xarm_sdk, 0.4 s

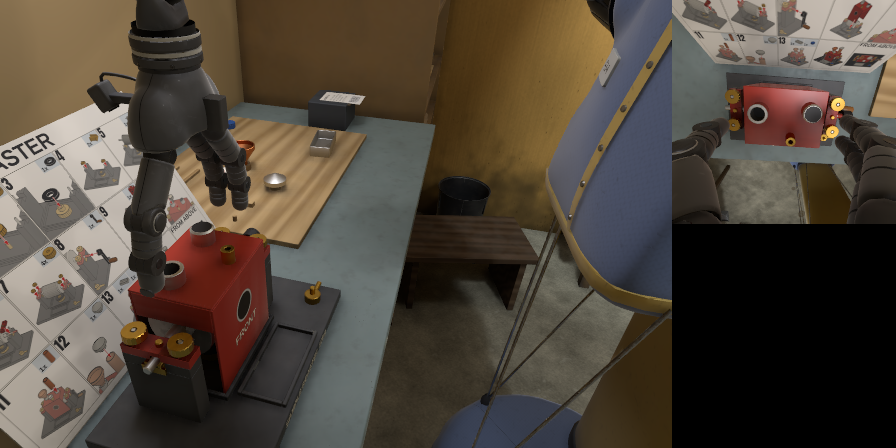R 641 279 1005, 1 0 -100, -9 -100 0, 144, tips 0 -84 177, 15 83 178, -15 82 178. Camera 420 673 1293, 13 -83 -55, -98 -18 3
arm.set_servo_cartesian([640.6, 279.3, 1005.1, -179.9, -0.6, -4.9])
arm.set_gripper_position(802)
arm.move_thumb(0.0, -83.8, 176.7)
arm.move_index(15.2, 82.5, 177.7)
arm.move_middle(-15.2, 82.4, 177.7)

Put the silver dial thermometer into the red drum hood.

arm.set_servo_cartesian([649.9, 251.6, 1020.3, -179.9, -0.5, -7.9])
arm.set_gripper_position(635)
arm.move_thumb(0.0, -70.8, 176.7)
arm.move_index(15.2, 64.2, 177.8)
arm.move_middle(-15.2, 64.0, 177.9)
